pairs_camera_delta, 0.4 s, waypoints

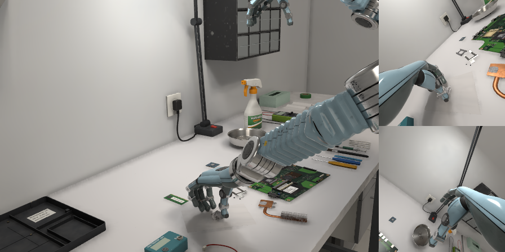R 248 -326 1195, 4 96 28, -79 -14 59, 108, tips 16 23 126, 25 155 127, 7 155 127, -11 156 122, -28 156 103. L 69 203 951, 4 96 28, 61 20 -77, 37, tips 16 -63 127, 25 -115 128, 6 -116 127, -11 -116 122, -27 -119 106. Camera 491, -4 -96 -28

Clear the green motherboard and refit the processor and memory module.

R: position x=+1 y=+0 z=+0 rotation rx=+0.0 ry=+0.0 rz=-0.1 | L: position x=-2 y=-41 z=-1 grip=+1 thumb thumb_x=+0 thumb_y=+1 thumb_z=+0 index index_x=+0 index_y=+0 index_z=+0 middle middle_x=+0 middle_y=+0 middle_z=+0 ring ring_x=+0 ring_y=+1 ring_z=+0 little little_x=+0 little_y=+0 little_z=+0
